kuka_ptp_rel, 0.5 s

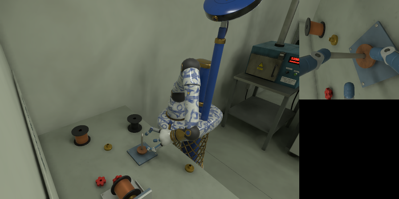R joints -53 33 -2 110 -49 77 -27, 422 155 114, 36 -75 -55, -11 55 -83, 67, tips 0 -39 147, 37 21 147, -37 21 147. Torso joints 522. Base. Camera 888 740 796, -53 -69 -49, -80 61 2

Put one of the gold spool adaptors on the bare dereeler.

PTP_REL {A1 9.08, A2 -12.27, A3 -0.43, A4 0.99, A5 4.83, A6 -5.76, A7 -14.19}
GRIP(42.7)
SET_thumb({thumb_x 0.0, thumb_y 6.5, thumb_z -0.9})
SET_index({index_x -5.2, index_y -2.2, index_z -0.9})
SET_middle({middle_x 4.6, middle_y -2.2, middle_z -0.9})
SET_base({forward -0.3, left -0.1, turn_left 0.01})
